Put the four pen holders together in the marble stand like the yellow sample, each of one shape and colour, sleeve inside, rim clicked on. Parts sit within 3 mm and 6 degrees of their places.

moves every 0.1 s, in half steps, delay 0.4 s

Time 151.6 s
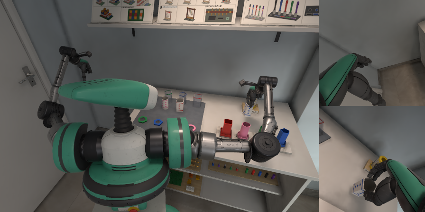C536 R624651454500600501528500596020t516530623i524564624m506566624r490543556l478542551e588633361 L376623510500600500501500400096t515512623i521394624m504394625r487393622l472396602e357629424

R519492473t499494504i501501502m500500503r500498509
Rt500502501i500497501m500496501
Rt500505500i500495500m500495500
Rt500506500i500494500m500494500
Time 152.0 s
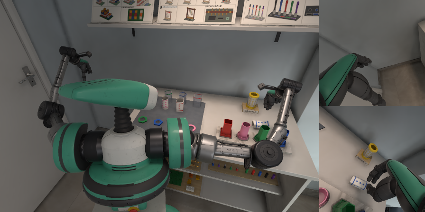C536 R637647436500600500530500595011t516535622i523561624m506562624r490541560l479540555e586635353 L376623510500600500501500400096t515512623i521394624m504394625r487393622l472396602e357629424

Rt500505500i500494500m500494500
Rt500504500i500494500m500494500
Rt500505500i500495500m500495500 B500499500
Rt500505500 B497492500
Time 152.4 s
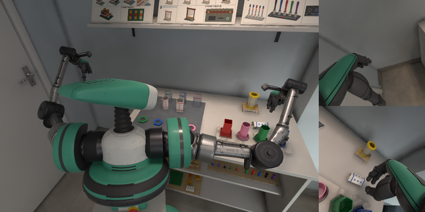C536 R638647434500600500530500596008t515535624i524558626m506559626r490540566l479539560e586635353 L376623511500600500501500400096t515512623i521394624m504394625r487393622l472396602e357629424

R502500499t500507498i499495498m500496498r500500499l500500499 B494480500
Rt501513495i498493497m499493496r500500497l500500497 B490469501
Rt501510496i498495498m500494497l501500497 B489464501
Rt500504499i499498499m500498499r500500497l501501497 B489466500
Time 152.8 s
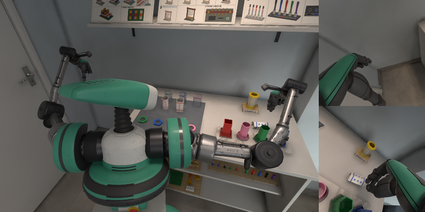C536 R638647434500600500530500595000t515540625i524552626m506552626r490540566l479539560e586634353 L377623511500600500501500400096t515512623i521394624m504394625r487393622l472396602e358629424

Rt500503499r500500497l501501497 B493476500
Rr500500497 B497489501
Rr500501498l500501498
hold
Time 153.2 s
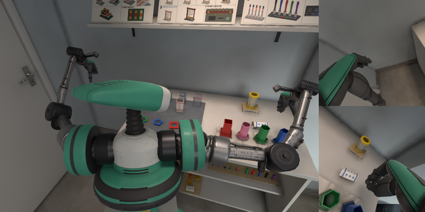C536 R652647430500600500530500596000t515543624i524551625m506550625r490540563l479539557e597634350 L390623506500600500501500400096t515512623i521394624m504394625r487393622l472396602e368629421

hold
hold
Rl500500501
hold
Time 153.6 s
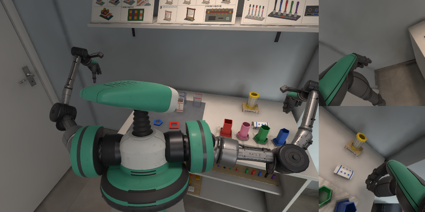C536 R655647430500600500529500596000t515542624i524551625m506550625r490541560l479540554e604634348 L393623505500600500501500400096t515512623i521394624m504394625r487393622l472396602e375629419

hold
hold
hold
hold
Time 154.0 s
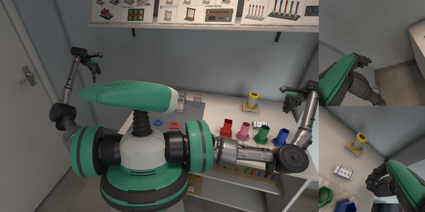C536 R656647430500600500529500596000t515542624i524551625m506550625r490541560l479540555e604634348 L394623505500600500501500400096t515512623i521394624m504394625r487393622l472396602e375629419

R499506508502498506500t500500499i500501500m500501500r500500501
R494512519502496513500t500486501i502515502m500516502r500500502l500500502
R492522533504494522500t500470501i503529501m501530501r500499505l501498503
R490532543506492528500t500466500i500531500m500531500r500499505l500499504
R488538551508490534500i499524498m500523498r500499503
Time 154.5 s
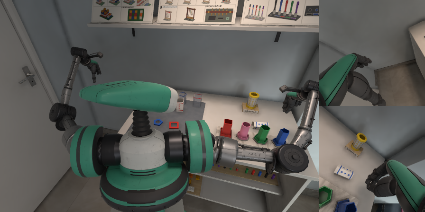C536 R655647430500600500529500596000t515542624i524551625m506550625r490541560l479540555e604634348 L393623505500600500501500400096t515512623i521394624m504394625r487393622l472396602e375629419

R487540552508488537500t500488499i498512499m499511499
R489542548508488537500
R493550540507490532500
R499566528506494521500
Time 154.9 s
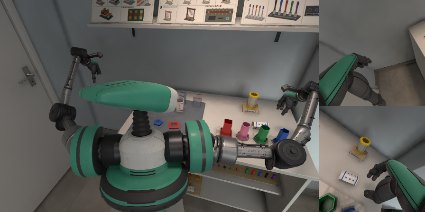C536 R653651436485599503525501597043t515518625i526575627m507576626r490540565l479539558e605634354 L393623505500600500501500400096t515512623i521394624m504394625r487393622l472396602e375629419

R504580515503498510500
R505572504
R506552498
R503526498
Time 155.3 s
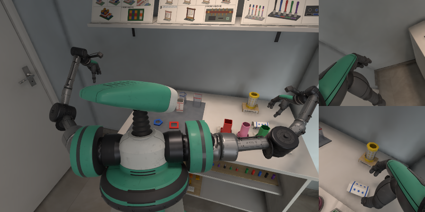C536 R650660446460592506516501599066t515506624i524587626m506587625r490540566l478539559e606631367 L393623505500600500501500400096t515512623i521394624m504394625r487393622l472396602e375629419

hold
hold
hold
hold
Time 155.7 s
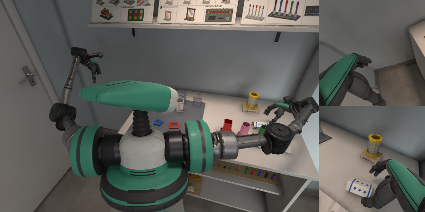C536 R651674448456589507515500599066t515506624i524587626m506587625r490540566l478539559e605632371 L393623505500600500501500400096t515512623i521394624m504394625r487393622l472396602e375629419

R496518501
R491536502
R488544501
R490542500
R490538500
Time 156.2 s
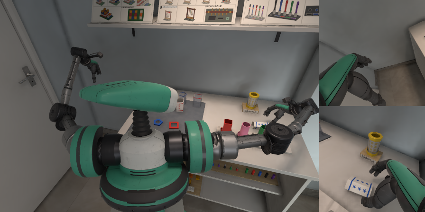C536 R651675448456590507515500599066t515506624i524587626m506587625r490540566l478539559e605632370 L393623505500600500501500400096t515512623i521394624m504394625r487393622l472396602e375629419

R493532500
R494518499
hold
hold
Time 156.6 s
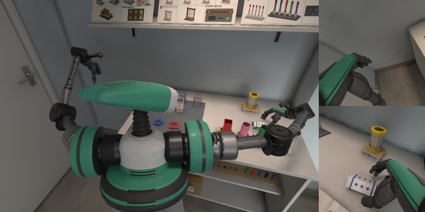C536 R649684449456590507515500599066t515506624i524587626m506587625r490540566l478539559e606633369 L393623505500600500501500400096t515512623i521394624m504394625r487393622l472396602e375629419

Rt500504500i500499500m500497500
Rt500506500i500496500m500495500
hold
Rt500505500i500496500m500495500
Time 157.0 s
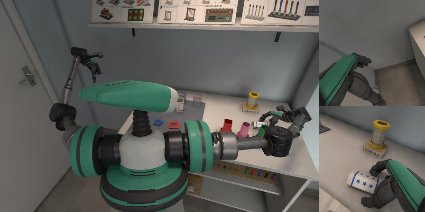C536 R648688449456590507515500599066t515506624i524587626m506587625r490540566l478539559e606634368 L393623505500600500501500400096t515512623i521394624m504394625r487393622l472396602e375629419

Rt500504500i500496500m500495500
Rt500504500i500495500m500495500
Rt500504500i500495500m500495500
Rt500504500i500495500m500495500
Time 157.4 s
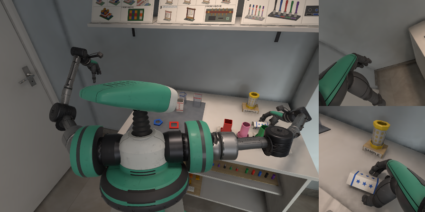C536 R648688449456590507515500599057t515511624i524584626m506583625r490540566l478539559e606634368 L393623505500600500501500400096t515512623i521394624m504394625r487393622l472396602e375629419

Rt500504500i500495500m500495500
Rt500504500i500494500m500495500
Rt500499500i500494500m500495500
Rt500503499i500498499m500498499
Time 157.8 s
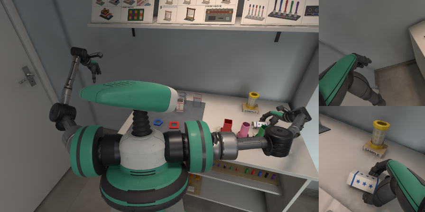C536 R648688449456590507515500599047t515516624i524579626m506576625r490540566l478539559e606634368 L393623505500600500501500400096t515512623i521394624m504394625r487393622l472396602e375629419

Rt501511498i499496499m500497498r500501498l501500499
Rt501519497i499495499m500495498r500500497l501500497
R500496500t501519497i499492499m500493498
R500482500i499491498m500492498r500500497
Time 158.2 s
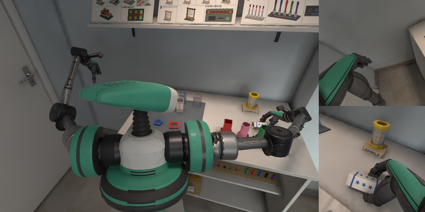C536 R648688449456590507515500599042t515516625i524574626m506572626r490540566l478539559e606634368 L393623505500600500501500400096t515512623i521394624m504394625r487393622l472396602e375629419

R500466500i499489498m500491498r500500497l501500498
R494458502499500496500l501500498
R488460507497502490500r500500497l500500498
R481470512493504480500l500500498
